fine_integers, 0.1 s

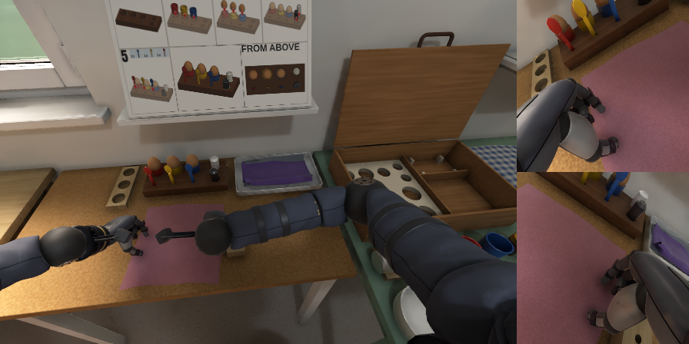R 465 47 17, -1 11 -99, 99 -11 -2, 26, tips 15 18 124, 15 75 125, 7 43 74, -10 41 66, -21 39 60. L 494 242 17, -4 -19 -98, -99 14 2, 26, tips 15 -19 124, 15 -75 125, 6 -43 74, -10 -40 66, -21 -39 60. Base. Head -12 46. Camera 129 -16 617, 68 -14 -72, -21 -98 0
46493,4736,1658,-22814,-20319,-1007,2584,1505,1847,12430,1471,7531,12501,659,4330,7443,-987,4052,6595,-2130,3878,5956,49377,24210,1691,19550,-22497,1668,2573,1498,-1851,12422,1467,-7512,12520,643,-4335,7429,-974,-4009,6608,-2140,-3902,5958,0,0,0,-2078,8023

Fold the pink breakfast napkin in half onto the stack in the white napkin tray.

46503,4746,1244,-22821,-20311,-1005,2581,1521,1888,12420,1511,7546,12500,657,4325,7446,-989,4055,6612,-2064,3909,5929,49389,24221,1274,19565,-22493,1667,2532,1508,-1848,12423,1461,-7516,12517,639,-4332,7435,-979,-4007,6619,-2125,-3946,5975,1,-1,0,-2074,8023
